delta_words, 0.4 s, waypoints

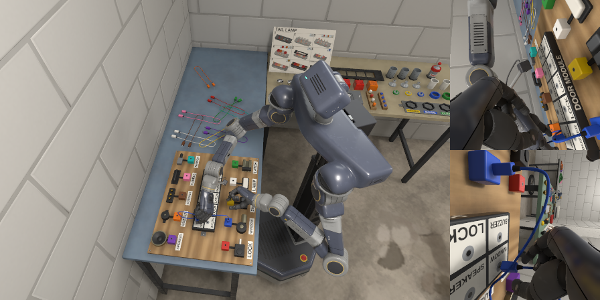R -130 1209 551, -67 67 -32, 42 -1 -91, 14, tips 15 28 125, 15 70 125, 7 43 74, -10 40 66, -22 39 59. L 24 1134 585, -78 61 -17, 27 7 -96, 13, tips 15 -28 125, 16 -67 126, 6 -44 74, -10 -40 66, -22 -39 60. Base. Camera 1289, 0 79 61, 100 0 0

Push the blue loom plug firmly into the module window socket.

R up 2 close 1t500500500i500496500m500500500r500501499l500500500 L right 0 close 1t500500500i500500500m500500500r500500500l501499499 B500500500
